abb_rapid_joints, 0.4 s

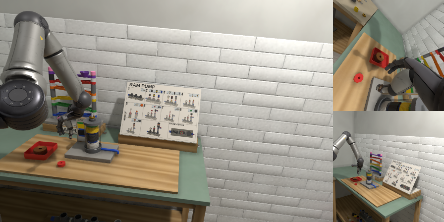R joints 133 0 -32 124 -78 54 30, 413 -240 157, 0 1 -100, 80 60 1, 42, tips 12 12 104, 20 67 105, 5 67 106, -8 34 55. Torso joints 800. Base. Camera -521 -266 611, 85 -40 -34, -40 -91 9
MoveAbsJ [133.4,-0.5,-31.6,123.6,-78.3,53.7,30.4], vmax, fine, tool0;
g_MoveTo 41.8;
Set_thumb [12.5,12.4,104.5];
Set_index [20.3,66.6,105.3];
Set_middle [5.4,66.9,105.5];
Set_ring [-8.1,34.1,55.0];
Set_torso [800.3];
Set_base [0.0,0.0,0.0];

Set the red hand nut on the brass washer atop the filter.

MoveAbsJ [118.0,3.1,-24.2,118.3,-69.4,54.4,14.2], vmax, fine, tool0;
g_MoveTo 42.0;
Set_thumb [12.6,12.1,104.5];
Set_index [20.3,66.8,105.3];
Set_middle [5.4,67.0,105.5];
Set_ring [-8.1,34.1,55.1];
